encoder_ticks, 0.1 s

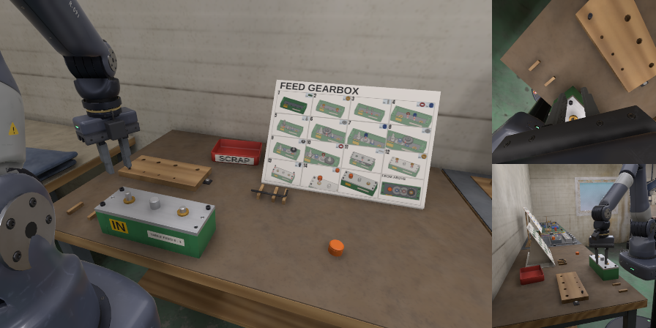R joints -24 23 108 0 48 137, 379 141 112, 0 0 -100, 92 -40 0, 30. Torso joints 542. Base. Camera -19 -273 394, 85 24 -48, 28 -96 2
1778,2315,3282,2048,2594,3611,30,542,0,0,2048

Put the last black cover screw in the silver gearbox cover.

1769,2346,3235,2048,2610,3421,30,542,0,0,2048
